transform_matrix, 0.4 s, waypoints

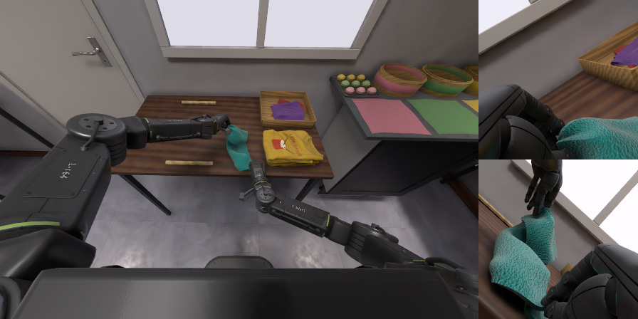R 521 -54 784, 64 8 -77, 76 9 64, 0, tips 12 37 104, 19 41 105, 4 36 103, -11 39 102, -23 40 92. L 690 54 861, 28 -29 -92, -94 12 -32, 7, tips 14 -29 104, 18 -50 107, 3 -47 105, -11 -41 103, -23 -42 92. Base. Head 0 54. Camera 127 0 1383, 59 0 -81, 0 -100 0
right matrix: -0.118 0.762 0.636 0.521 0.993 0.090 0.077 -0.054 0.001 0.641 -0.768 0.784; gripper: 0.000; thumb: 0.012 0.037 0.104; index: 0.019 0.041 0.105; middle: 0.004 0.036 0.103; ring: -0.011 0.039 0.102; little: -0.023 0.040 0.092
left matrix: -0.204 -0.939 0.278 0.690 -0.949 0.120 -0.290 0.054 0.239 -0.323 -0.916 0.861; gripper: 0.007; thumb: 0.014 -0.029 0.104; index: 0.018 -0.050 0.107; middle: 0.003 -0.047 0.105; ring: -0.011 -0.041 0.103; little: -0.023 -0.042 0.092
base: 0.000 0.000 0.000
head: 0.002 0.941

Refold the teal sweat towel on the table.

right matrix: -0.110 0.767 0.632 0.523 0.994 0.078 0.079 -0.054 0.011 0.637 -0.771 0.776; thumb: 0.015 0.057 0.095; index: 0.015 0.027 0.098; middle: 0.004 0.035 0.102; little: -0.023 0.041 0.092
left matrix: -0.194 -0.943 0.271 0.690 -0.951 0.113 -0.287 0.053 0.239 -0.314 -0.919 0.861; gripper: 0.000; thumb: 0.015 -0.050 0.095; index: 0.017 -0.034 0.100; middle: 0.004 -0.042 0.103; little: -0.023 -0.043 0.092
head: 0.004 0.940
